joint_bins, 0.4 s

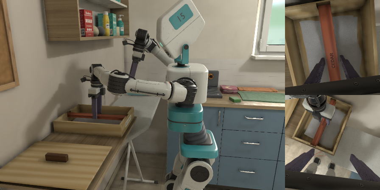R joints 127 18 -79 103 -65 99 -103, 357 -15 1194, 25 5 -97, 21 -98 0, 128. L joints 102 23 -93 80 -82 91 -125, 533 105 1008, 6 0 -100, -3 -100 0, 54. Torso joints 365. Base. Camera 91 1244 1450, 15 -95 -27, -99 -15 -1

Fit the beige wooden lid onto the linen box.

128 128 128 128 128 128 128 255 145 134 137 123 137 147 119 108 128 128 128 128
